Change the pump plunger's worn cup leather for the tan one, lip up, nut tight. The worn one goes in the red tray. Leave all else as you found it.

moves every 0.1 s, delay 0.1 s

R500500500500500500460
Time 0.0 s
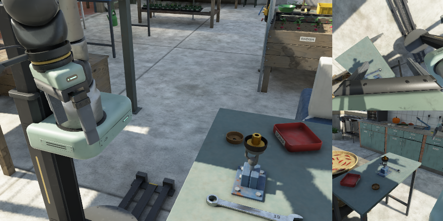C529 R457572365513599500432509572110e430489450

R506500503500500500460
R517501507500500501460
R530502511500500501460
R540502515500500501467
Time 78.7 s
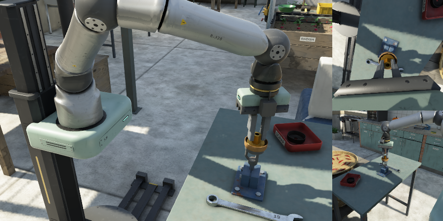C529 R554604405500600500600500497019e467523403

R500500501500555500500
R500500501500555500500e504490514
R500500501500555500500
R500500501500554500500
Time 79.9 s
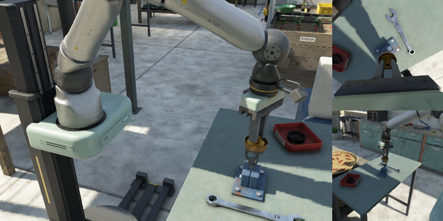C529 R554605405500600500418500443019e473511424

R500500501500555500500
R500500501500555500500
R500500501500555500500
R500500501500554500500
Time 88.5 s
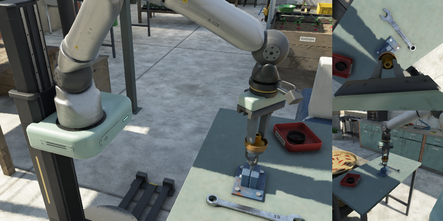C529 R554605405500600500420500440029e473510425

R500500500500446500500
R500500501500446500500
R500500500500445500500e495508483
R500500500500445500500
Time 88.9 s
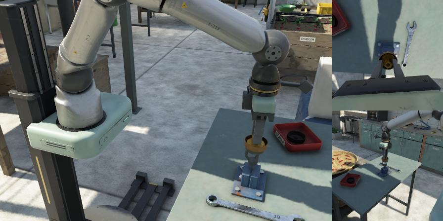C529 R554605405500600500491500400029e471513418

R500500500500445500500
R500500500500445500500
R500500499500446500500e496511483
R500501500500446500500
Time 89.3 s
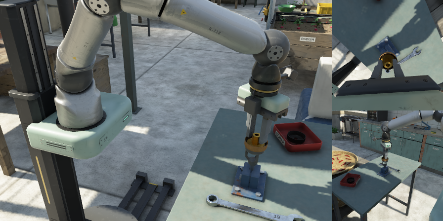C529 R554605405500600500568500427029e469517411

R500500500500445500500
R500500500500445500500
R500500500500446500500e496514484
R500500500500446500500
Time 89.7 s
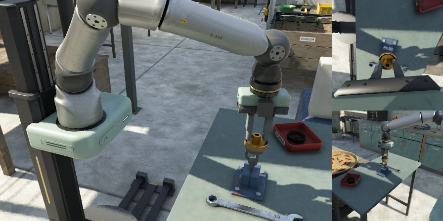C529 R554605405500600500600500501029e467522405

R500500500500445500500
R500500500500447499500
R500501500500456500500e497513487
R500501500500467500500
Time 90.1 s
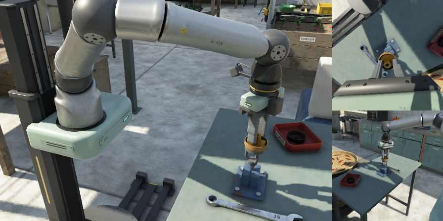C529 R554605405500600500569500572029e466527399

R500501500500482500500
R500499500500494500500
R500500500
R500501500500500500471
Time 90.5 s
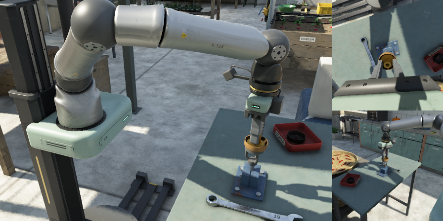C529 R554605405500600500550500586029e466530396

R500500500
hold
hold
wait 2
R501500501500522500500
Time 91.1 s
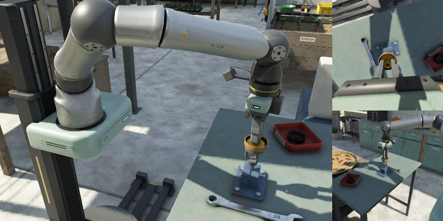C529 R554605405500600500550500586019e466530396

R501500501500545500500
R501500501500552500500e502487512
R500500501500552500500
R500500501500553500500
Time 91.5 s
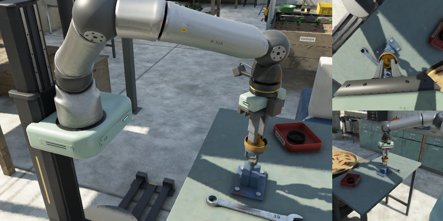C529 R554605405500600500587500549019e466526399

R500500501500552500500
R500500501500552500500e503489514
R500500501500552500500
R500500501500552500500
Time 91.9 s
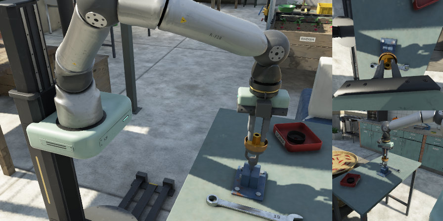C529 R554605405500600500596500472019e467521406

R500500501500552501500
R500500501500553501500e505492513
R500500501500553500500
R500500501500552500500
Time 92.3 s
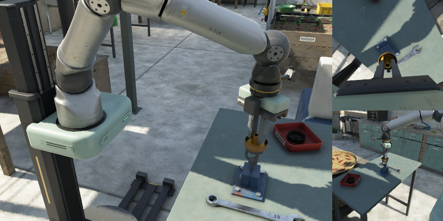C529 R554605405500600500547500412019e469516412

R500500501500552500500
R500500501500552500500
R500500501500552500500e505495513
R500500501500552501500
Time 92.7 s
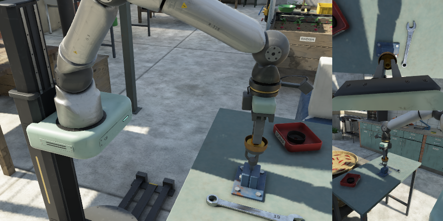C529 R554605405500600500470500405019e471513419

R500500501500553500500
R500500501500553500500
R500500501500552500500
R500500501500552500500e504497510
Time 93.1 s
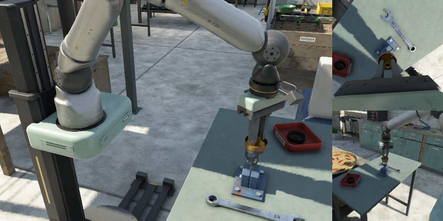C529 R554605405500600500411500455019e474511425

R500500502500549500500
R500500501500537500500
R500500501500523500500
R500500501500511500500
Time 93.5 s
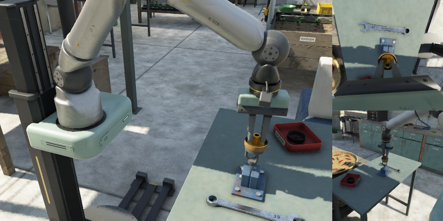C529 R554605405500600500402500522020e475509430

hold
R500500500
hold
R500500500500501500512
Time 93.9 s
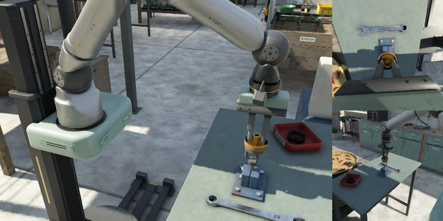C529 R554605405500600500405500531020e476509431

hold
hold
hold
R500498500
R500490500
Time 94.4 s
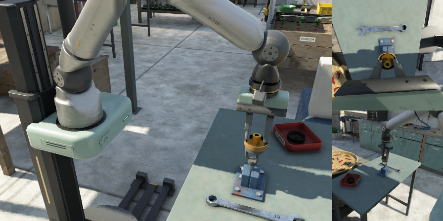C529 R554605405500600500405500532032e476509431

R500483499500498500510
R498485494499492500500
R497492489497487501500
R496498485496484501500
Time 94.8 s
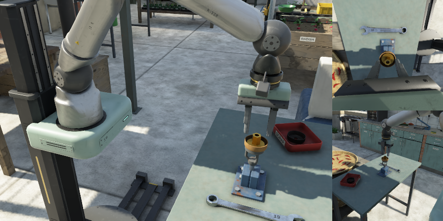C529 R554599403500600498403500524042e474508431

R496503483496482501500
R496507482496482500500
R497508482496482500500
R496508483496482500500
